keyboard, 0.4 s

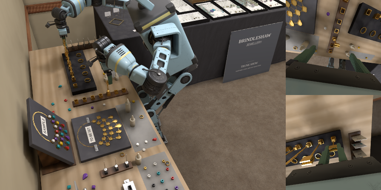R -519 902 1472, -4 100 -1, -36 0 93, 24. L -182 841 1058, 0 99 17, -40 -15 90, 110. Base. Camera 1033, 1 68 73, 100 -2 0

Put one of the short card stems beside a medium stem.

R> x24 L> a7 r4 w16 k4 e1
